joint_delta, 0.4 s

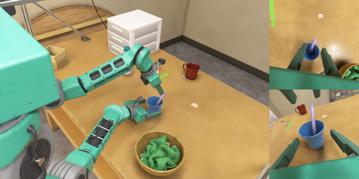R joints -32 -14 54 41 102 38 67, 617 9 65, 94 0 -33, 0 -100 0, 104. L joints -20 28 15 68 148 99 -29, 657 3 160, 46 -15 -87, -32 -95 -1, 46. Torso joints 267. Camera 9 -547 824, 52 59 -62, 76 -64 3

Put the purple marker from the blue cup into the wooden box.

R522606426443479465540479 L502519475467528441520500
